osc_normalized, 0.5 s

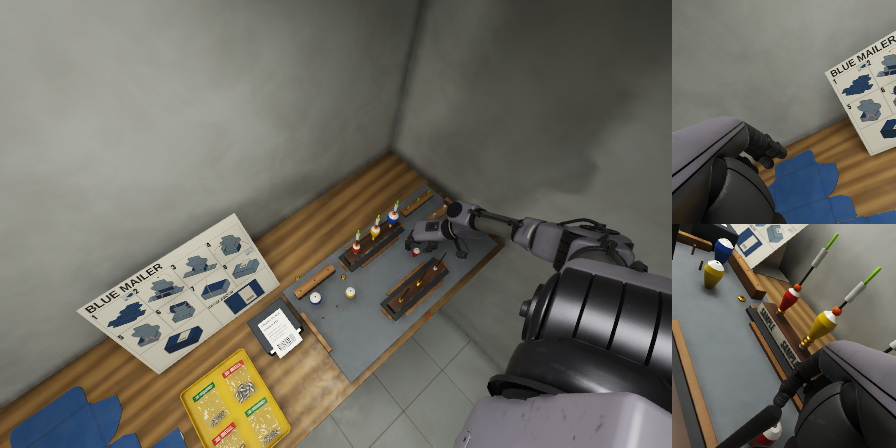R 235 -563 66, 3 2 -100, 94 34 3, 23, tips 15 20 124, 23 72 126, 5 43 75, -11 40 66, -27 37 60. L 450 340 395, 0 0 -100, -100 0 0, 96, tips 15 12 123, 26 -105 124, 5 -106 125, -16 -106 122, -40 -102 103. Base. Head -54 60. Camera 199 -54 987, 29 -40 -87, -81 -58 0

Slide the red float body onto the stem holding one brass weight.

[-0.002, 0.005, -0.073, 0.000, 0.000, 0.000, 0.53, 0.000, 0.006, 0.000, 0.000, 0.000, 0.000, 0.000, 0.000, 0.000, 0.000, 0.000, 0.000, 0.000, 0.000, 0.000, 0.000, 0.000, 0.000, 0.000, 0.000, 0.000, -1.00, 0.000, 0.000, 0.000, 0.000, 0.000, 0.000, 0.000, 0.000, 0.000, 0.000, 0.000, 0.000, 0.000, 0.000, 0.000, 0.000, 0.000, 0.000, 0.000, 0.000]
